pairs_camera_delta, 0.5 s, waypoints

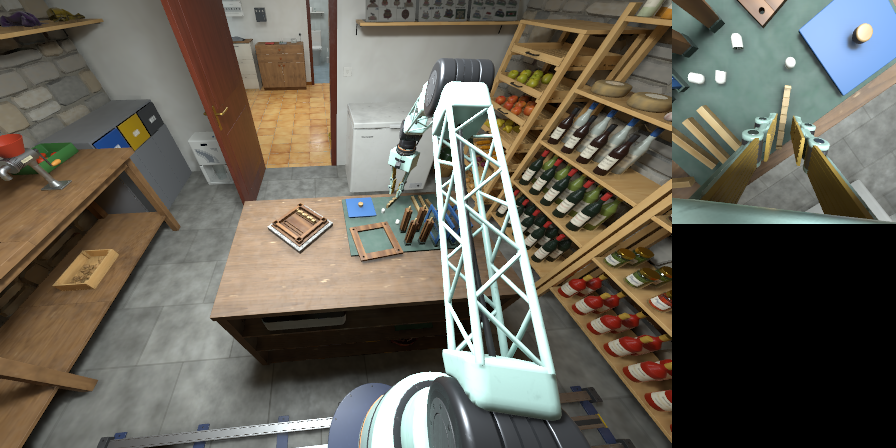R 327 -180 1232, -1 69 73, -76 -48 44, 26. Base. Head -5 47. Camera 1707, 0 -69 -73

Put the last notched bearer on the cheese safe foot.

position x=+0 y=+33 z=+33 rotation rx=+0.2 ry=+0.2 rz=-0.1 | base forward=+0 left=+0 turn_left=+0.0 | head pan=-0.1 tilt=+0.0
